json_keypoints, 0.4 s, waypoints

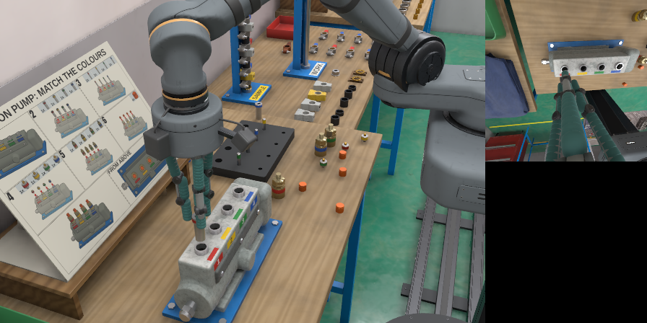R 488 359 970, 0 0 -100, 62 -78 0, 20. Base. Camera 182 950 1512, 30 -78 -56, -94 -34 -3
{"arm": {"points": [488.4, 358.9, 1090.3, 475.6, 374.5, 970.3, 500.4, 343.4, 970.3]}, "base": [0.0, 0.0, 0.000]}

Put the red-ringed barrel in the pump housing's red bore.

{"arm": {"points": [488.6, 358.7, 1067.2, 477.5, 372.7, 947.3, 499.2, 345.5, 947.2]}}
